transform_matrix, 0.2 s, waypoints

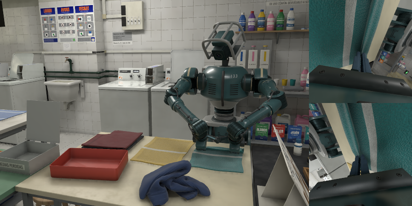R 430 -68 849, -67 2 -74, 74 0 -67, 4. L 426 91 847, -67 -1 -75, -75 -1 67, 4. Base. Camera 1801 116 1397, -93 -31 -22, -31 95 -2
right matrix: 0.009 0.740 -0.672 0.430 1.000 0.001 0.015 -0.068 0.012 -0.672 -0.740 0.849; gripper: 0.004
left matrix: 0.010 -0.745 -0.667 0.426 -1.000 -0.008 -0.007 0.091 0.000 0.667 -0.745 0.847; gripper: 0.004
base: 0.000 0.000 0.000

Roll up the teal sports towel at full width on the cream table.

right matrix: 0.008 0.739 -0.673 0.430 1.000 0.001 0.014 -0.068 0.011 -0.673 -0.739 0.849; gripper: 0.003
left matrix: 0.010 -0.744 -0.668 0.429 -1.000 -0.014 -0.001 0.091 -0.009 0.668 -0.744 0.849; gripper: 0.019
